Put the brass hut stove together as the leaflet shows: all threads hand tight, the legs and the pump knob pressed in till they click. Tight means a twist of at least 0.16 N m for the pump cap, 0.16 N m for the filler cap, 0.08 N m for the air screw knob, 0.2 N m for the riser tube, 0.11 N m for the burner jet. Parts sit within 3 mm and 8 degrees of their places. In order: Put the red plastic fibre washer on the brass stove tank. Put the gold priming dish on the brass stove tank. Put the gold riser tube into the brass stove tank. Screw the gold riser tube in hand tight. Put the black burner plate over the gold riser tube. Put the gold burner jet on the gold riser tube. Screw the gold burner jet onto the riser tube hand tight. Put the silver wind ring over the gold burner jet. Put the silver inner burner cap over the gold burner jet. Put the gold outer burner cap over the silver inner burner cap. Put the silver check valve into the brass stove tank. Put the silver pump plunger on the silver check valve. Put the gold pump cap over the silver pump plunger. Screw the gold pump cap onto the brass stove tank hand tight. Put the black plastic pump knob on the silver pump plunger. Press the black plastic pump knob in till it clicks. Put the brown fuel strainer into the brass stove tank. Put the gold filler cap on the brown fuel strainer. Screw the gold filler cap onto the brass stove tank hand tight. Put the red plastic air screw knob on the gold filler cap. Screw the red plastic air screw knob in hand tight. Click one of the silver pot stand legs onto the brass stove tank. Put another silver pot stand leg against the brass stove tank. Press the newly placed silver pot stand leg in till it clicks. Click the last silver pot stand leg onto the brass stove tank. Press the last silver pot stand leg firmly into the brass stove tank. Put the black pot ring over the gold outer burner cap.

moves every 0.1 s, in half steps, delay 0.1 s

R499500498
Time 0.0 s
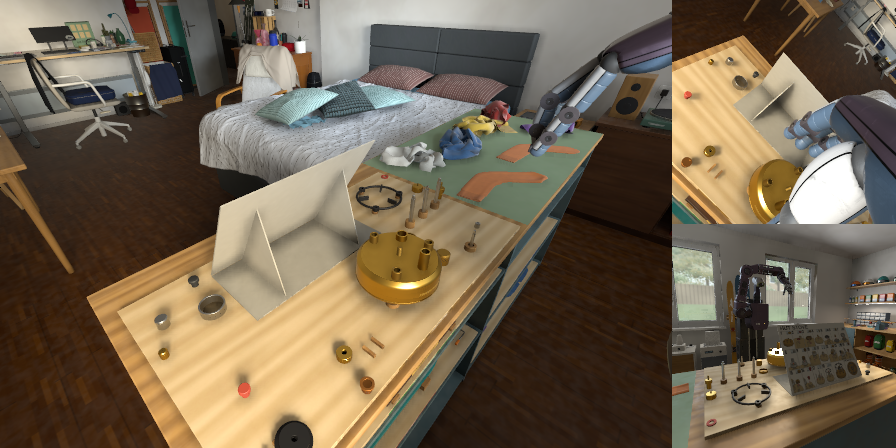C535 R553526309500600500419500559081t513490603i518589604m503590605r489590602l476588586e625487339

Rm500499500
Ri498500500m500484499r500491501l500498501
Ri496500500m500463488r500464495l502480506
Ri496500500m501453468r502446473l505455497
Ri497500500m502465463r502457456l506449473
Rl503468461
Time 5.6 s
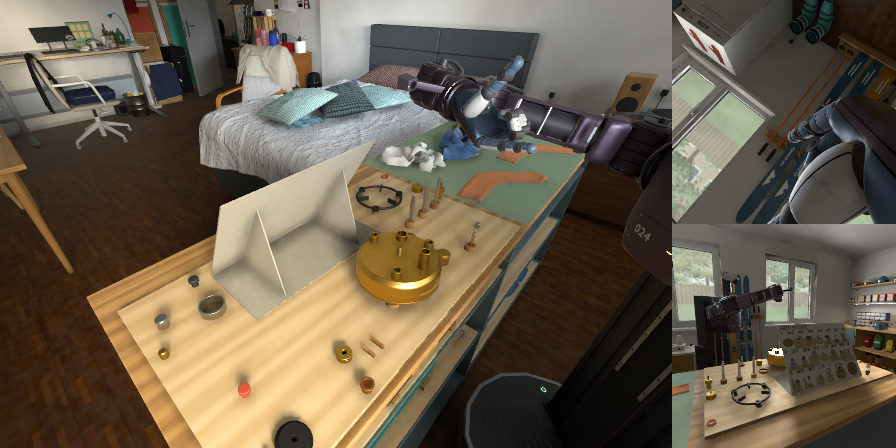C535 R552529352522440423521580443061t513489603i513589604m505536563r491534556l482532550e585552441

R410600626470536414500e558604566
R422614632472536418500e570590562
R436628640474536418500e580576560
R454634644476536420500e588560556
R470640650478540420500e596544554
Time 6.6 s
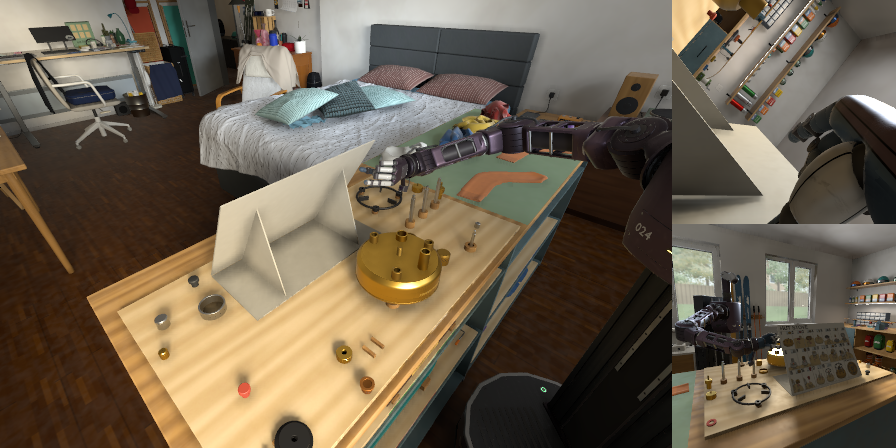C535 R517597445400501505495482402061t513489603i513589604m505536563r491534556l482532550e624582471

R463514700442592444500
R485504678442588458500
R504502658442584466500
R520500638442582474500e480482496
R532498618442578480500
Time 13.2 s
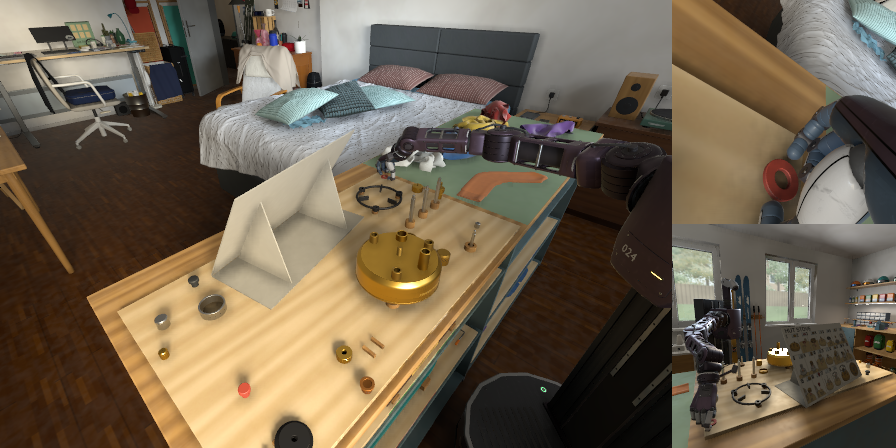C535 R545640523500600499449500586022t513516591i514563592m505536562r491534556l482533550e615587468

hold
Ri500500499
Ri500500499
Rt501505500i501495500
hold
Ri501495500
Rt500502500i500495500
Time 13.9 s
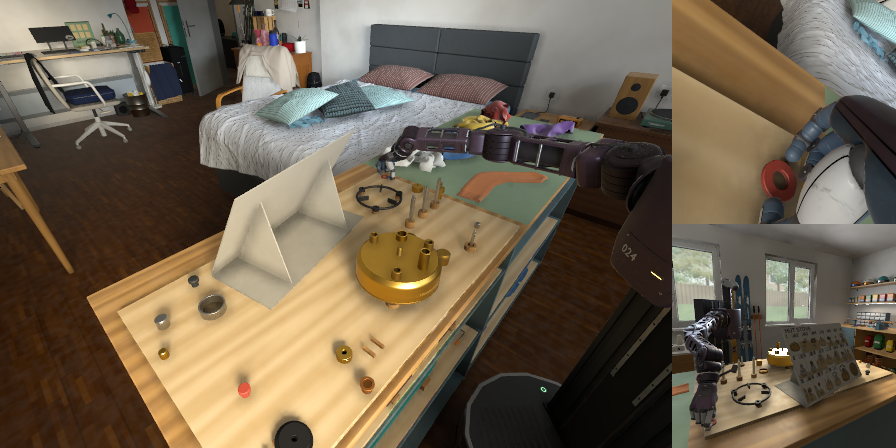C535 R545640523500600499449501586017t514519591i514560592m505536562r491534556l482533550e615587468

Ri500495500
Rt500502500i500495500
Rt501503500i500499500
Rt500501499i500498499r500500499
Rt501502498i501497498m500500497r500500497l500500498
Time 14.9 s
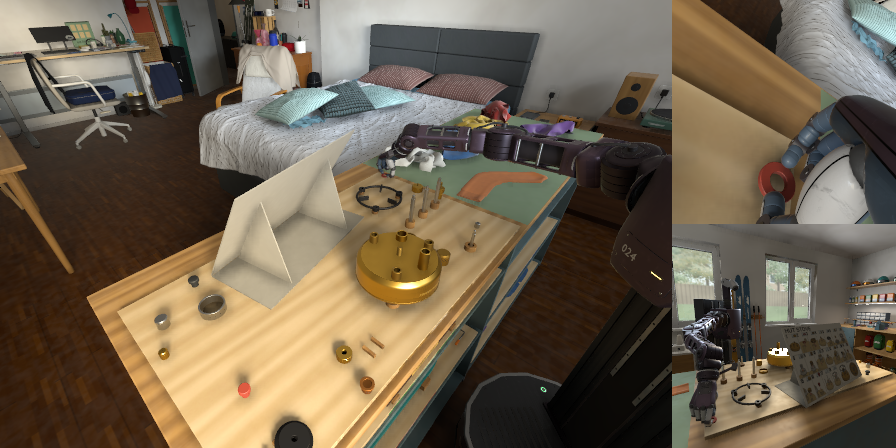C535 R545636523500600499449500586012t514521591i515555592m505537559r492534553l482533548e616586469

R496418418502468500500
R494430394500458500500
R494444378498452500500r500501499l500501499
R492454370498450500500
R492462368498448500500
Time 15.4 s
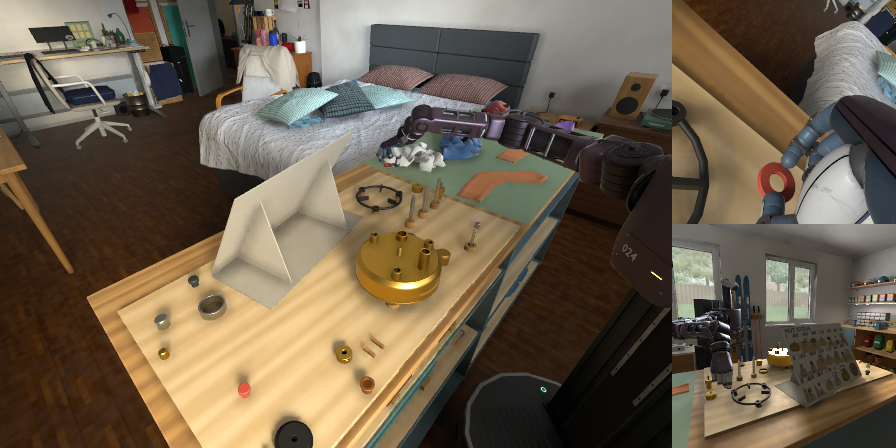C535 R544618502500600500426500568012t514521591i515555593m505537556r492534551l482533546e628579474

R490466366498446500500e508490504
R490472368498448500500e496490500
R490476366498448500500
R492478362498446498500
R490478364500446498500
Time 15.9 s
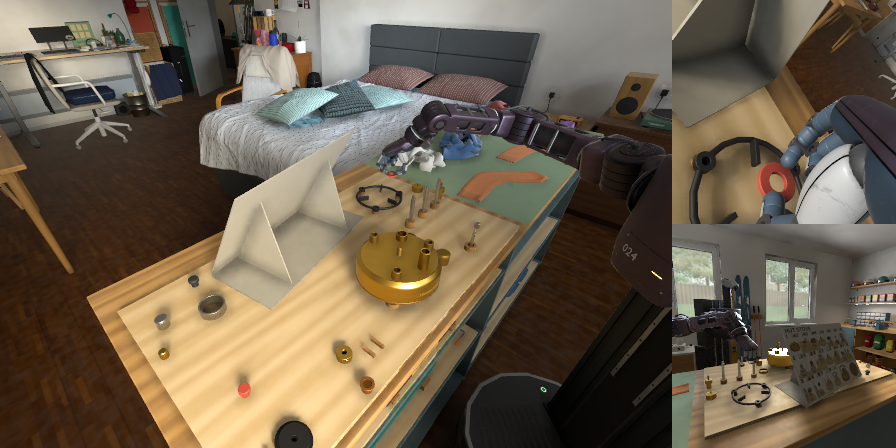C535 R541610467499600500404499527012t514521591i515555593m505537556r492535550l482534545e629577474

R490482362500446500500
R490486364498446500500
R490486362498446500500
R490488364498448500500e438502470
R492492366498448500500
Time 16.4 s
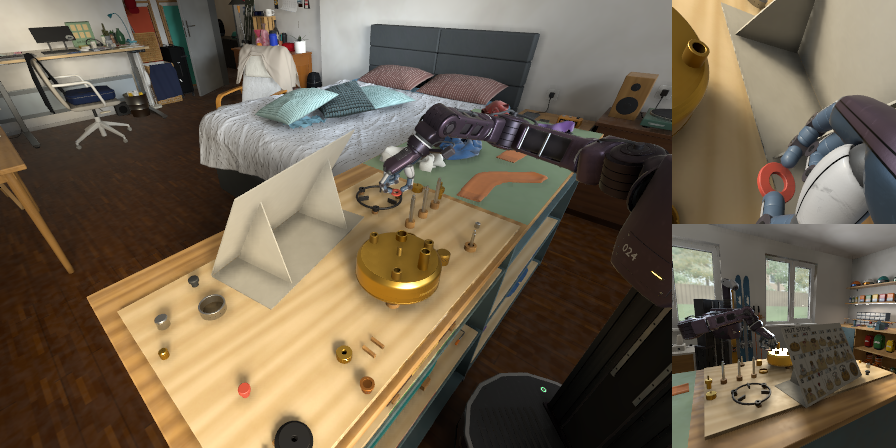C535 R538605432500600500402500478012t514521591i515555593m505537556r492535550l482534545e616579470

R492494364500446500500
R492500368500448500500e430498450
R492508376498452500500e436496448
R496518402498462500500e452506456
R498532446500480500500e476514476
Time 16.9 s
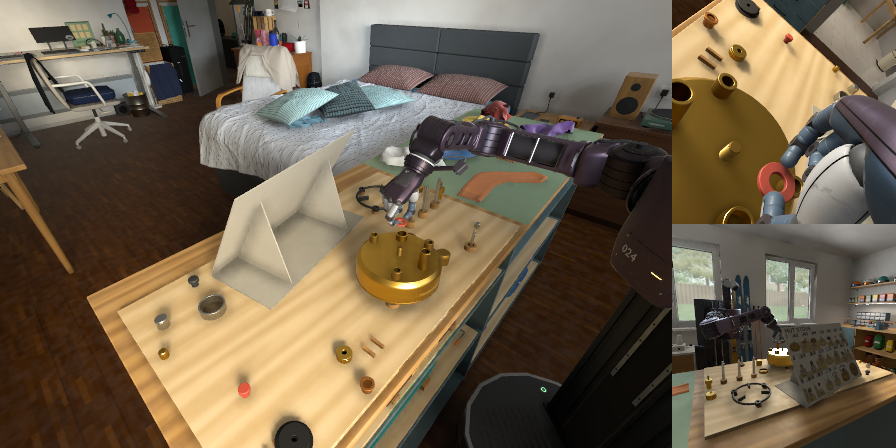C535 R535605397500600500423500436012t514521591i515555593m505537556r492535550l482534545e598579457

R500532478500492502500
R502516494
hold
hold
R502502498498500498500
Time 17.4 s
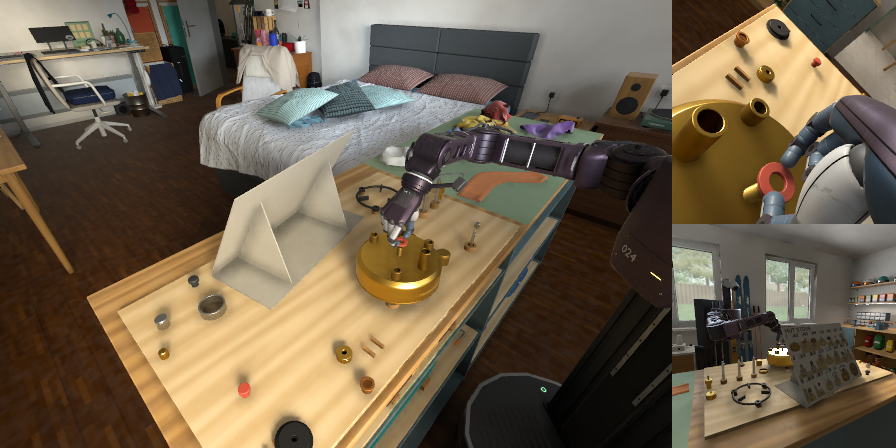C535 R534611390500600500430500429012t514521591i515555593m505537556r492535550l482534545e595582454

R500506500496500496500
R500506500494500496500
R500506498494500496500
R502508498496500496500
R502508498496500496500
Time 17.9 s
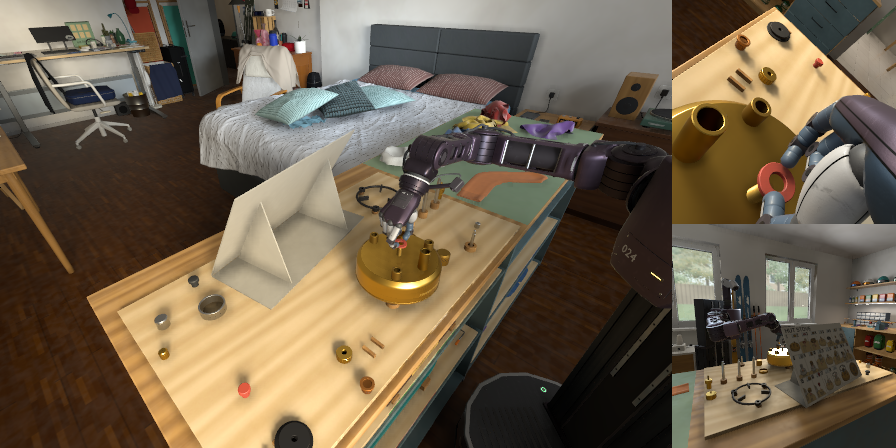C535 R534612390503600496430499429012t514521591i515555593m505537556r492535550l482534545e595583454

R500506498496502496500
R500506498496500496500
R502514498498500496500
R502522498
R502528498
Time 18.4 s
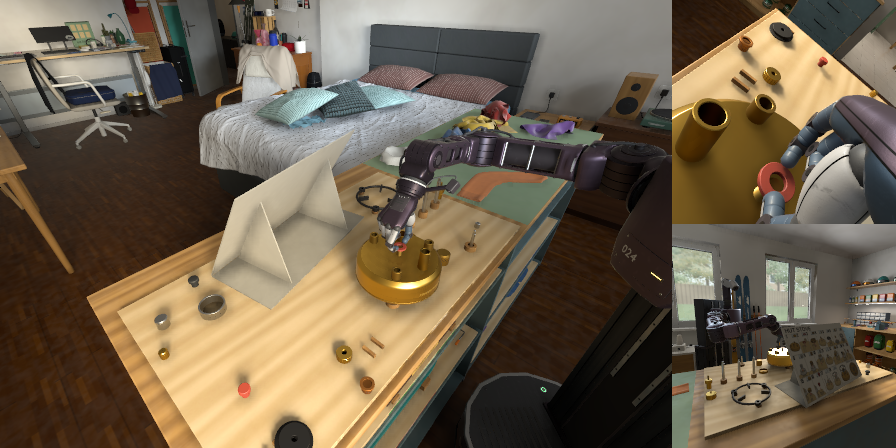C535 R534614390506600493430499429012t514521591i515555593m505537556r492535550l482534545e595584454

R502524498
R502512498
hold
hold
Rt500502499i500496498
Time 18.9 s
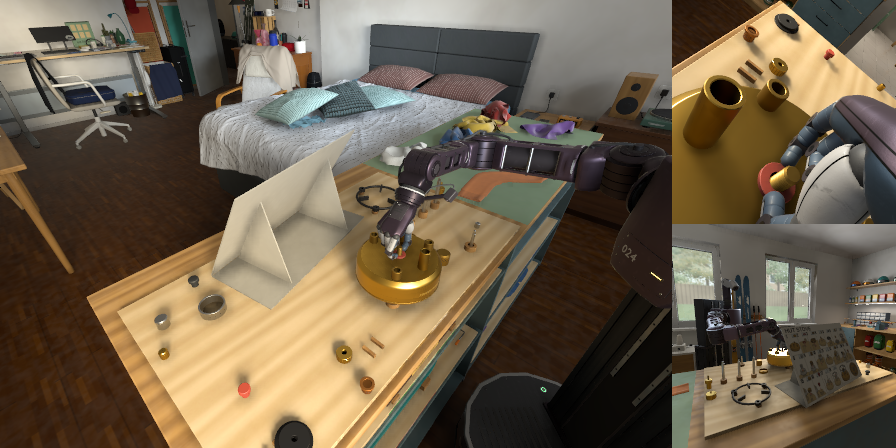C535 R534619390507600493430500429012t514521591i515555593m505537556r492535550l482534545e595586454

Rt500501499i500499499
Rt500499500i500501500
Rt499496500i500503500
Rt499494500i500506500
Rt499493500i499510499m500500503r500500502l500499502
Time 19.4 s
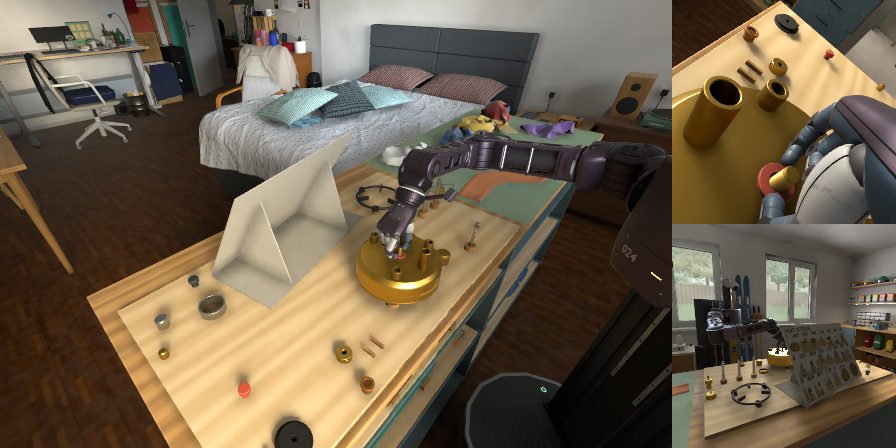C535 R534619390507600493430500429015t514519591i514557592m505537556r492535550l482534545e595586454

Rt500496499i499507499m500500504r500500503
Rm500500505l500499503
R502496498l501499502
R502480498m500500502r500500502l501499502
R502460498m500500501l500500501
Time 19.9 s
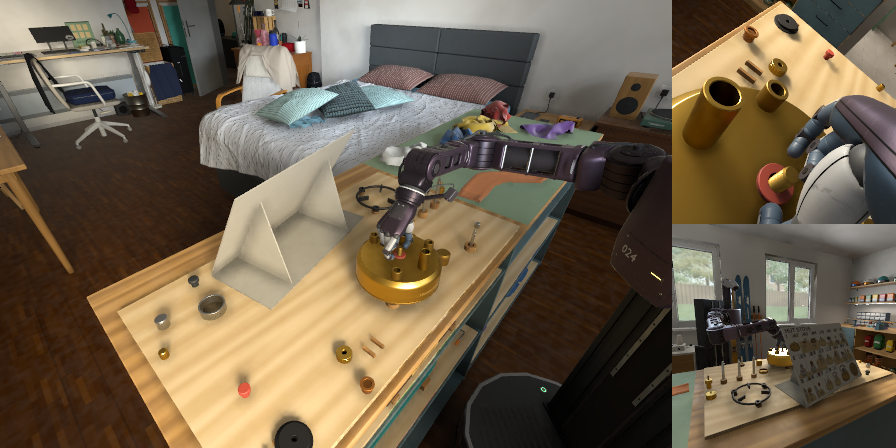C535 R534619390507600493430500429024t514514590i514565592m505536561r492535553l482533548e595586454

R502436498l500500501
R502418498r500500501
R502420498l500500501e492458496
R502436498r500499501e496452500
R502462498e500468502
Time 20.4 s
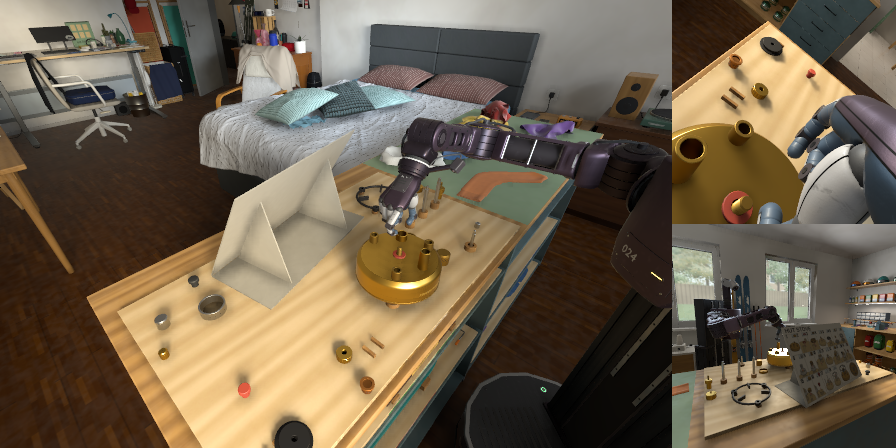C535 R534601390507600493430499429024t514514590i513565591m505536562r492534555l482532550e594579453

hold
hold
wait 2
R502498498
Rt500499503i500503504m500500504
Rt501493510i501510511m499504519
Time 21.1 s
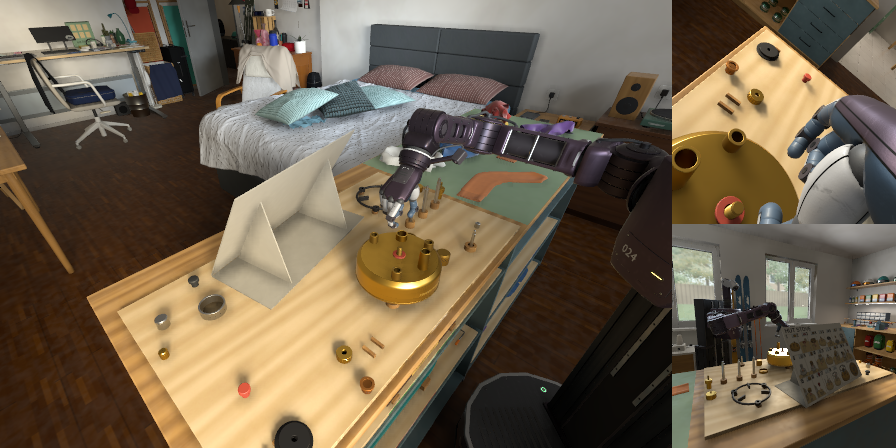C535 R534598390507600493430500429024t514514590i513565591m505536562r492534556l482532550e593575453

Rt502484513i502519512m499524537
Rt501479509i504519507m500544536
Rt499484503i505510502m501547522
Rt498492500i504504500m501532506
Rt498496499i503502500m501515500
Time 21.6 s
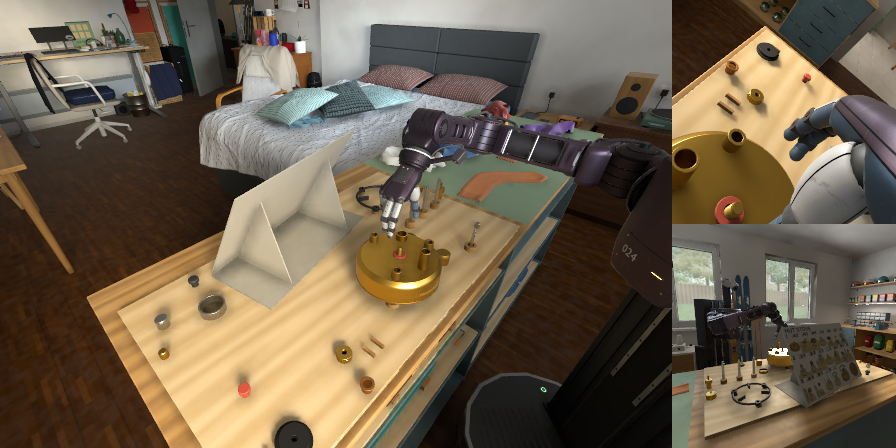C535 R534598390507600493430500429079t514492604i518587604m505581605r492534556l482532550e593575453

Rt499498500m500505500
hold
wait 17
R504498500t500502501i500499501m500499500
R508496514500506502500t500509501i500491501m500488500
R516494534502514502500t500511501i500492501
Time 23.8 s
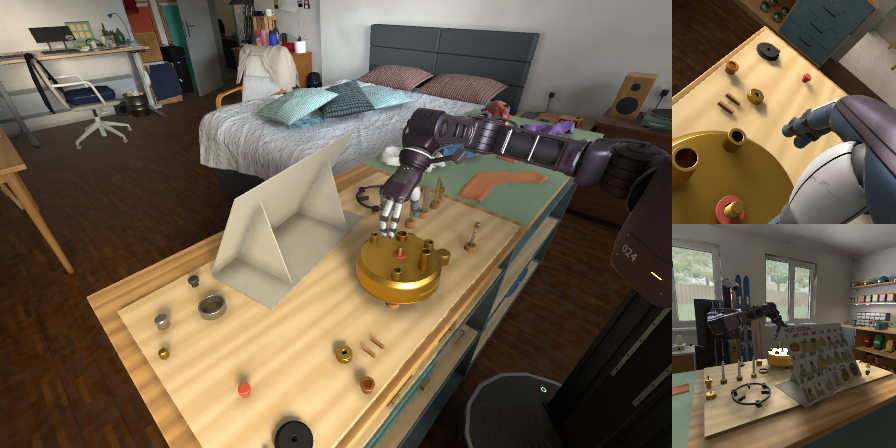C535 R534598390507600493430500429081t513490603i520589604m505589605r492534556l482532550e593575453

R526504560504524502500m500495500
R534518580504532504500i500496500m500497500
R538536592506538504500t500498501i500498500r500500499l500500499
R540550596508540502500t500508499i500490500m500491500r500501500l501500500
R538562588506536502500t499498499i500499500m500499500
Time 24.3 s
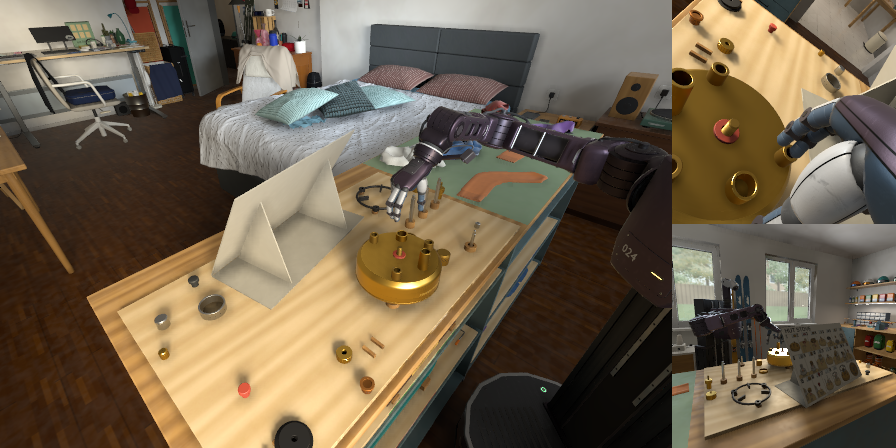C535 R541602408502600495415499448065t513501606i520579605m505578605r492533555l482532550e608576465

R534574578506532502500t500500499
R526584560506524502500
R516584540504516500500r500499500
R508572518502508500500
R502550504
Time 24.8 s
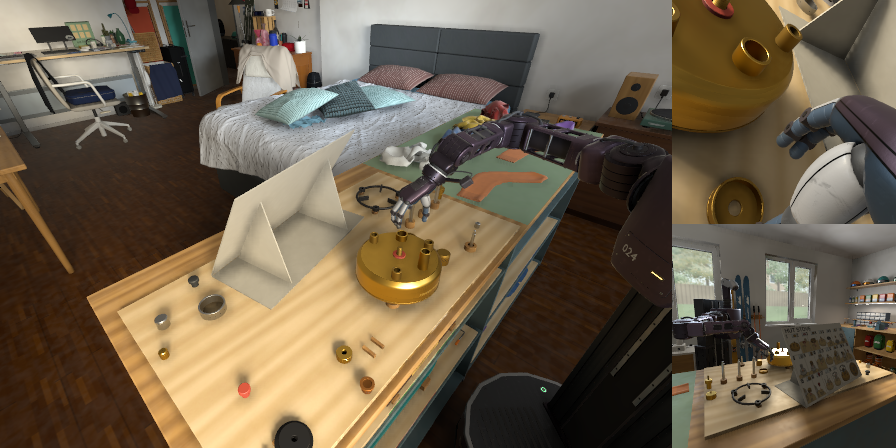C535 R549624427500600499404500472064t513501605i520578605m505577605r492534556l483532550e625579473

R502526498
hold
hold
hold
R500514500
R498532502
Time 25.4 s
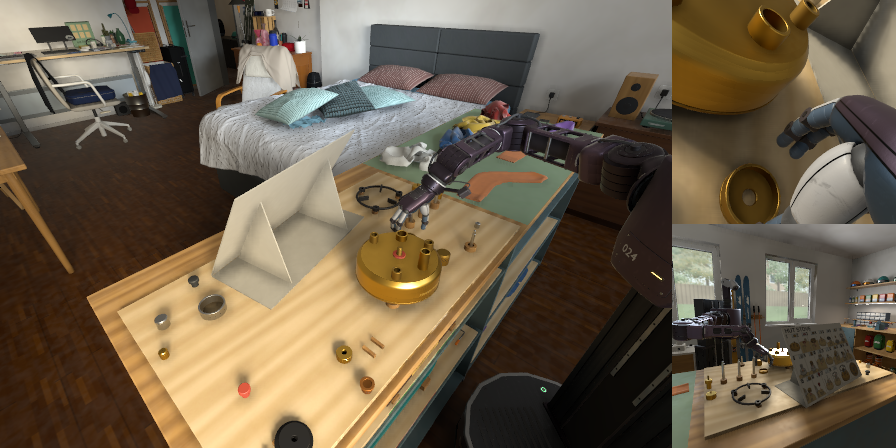C535 R549629427500600500404500472064t513501605i520578605m505577605r492533556l483532550e626581473

R498538500
R500536498
R502522498
hold
hold
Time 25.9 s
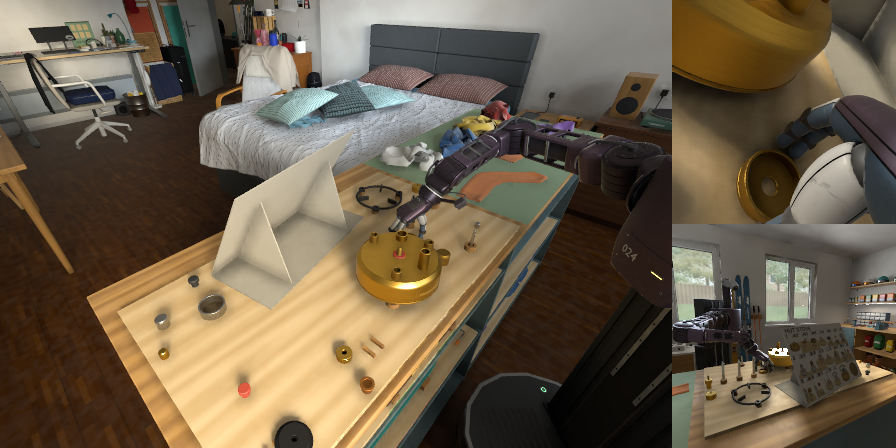C535 R549637428500600500404500472064t513501605i520578605m505577605r492533556l483532550e626583473

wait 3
R500500498m501500500
hold
hold
R500500498t500504500i500495500m500495500
hold
hold
Rt500504500i500495500m500495500
Ri500495500m500495500
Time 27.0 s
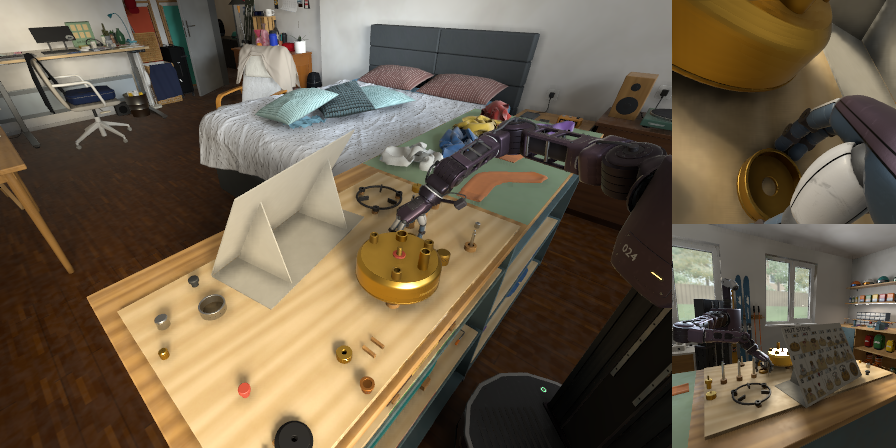C535 R549637428499600500404499472057t513504605i520573605m505574605r492533556l483532550e626583473

Rt500504500i500495500m500495500
Rt500504500i500495500m500495500
Rt500504500i500495500m500495500
R500500498500502500500t500504500i500495500m500495500
Rt500499500i500500499m500495500
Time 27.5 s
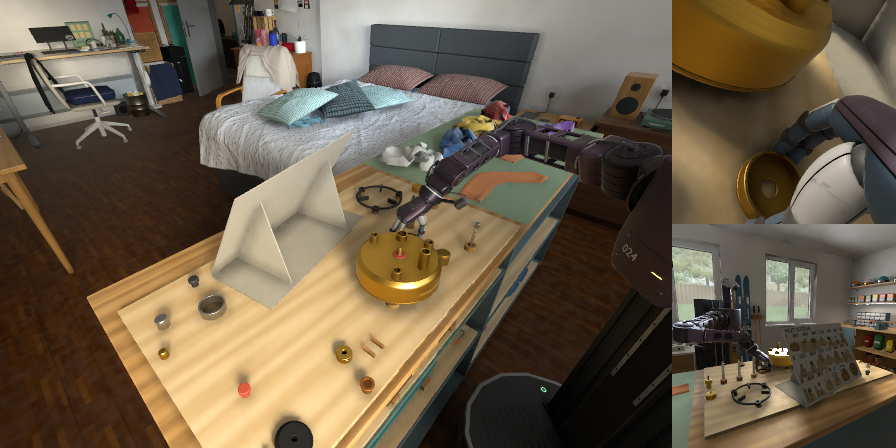C535 R549637428500600500404500472048t513507605i520566606m505568605r492533556l483532550e626583473

Ri500501500m500495500
Rt500500499i500499500m500499500
Rt500507500i499496500m500498499r500500499
Rt501513499i499493499m500495498r500500498l500500498
R502498498t501516499i499492499m500492498r500500497
R500480498
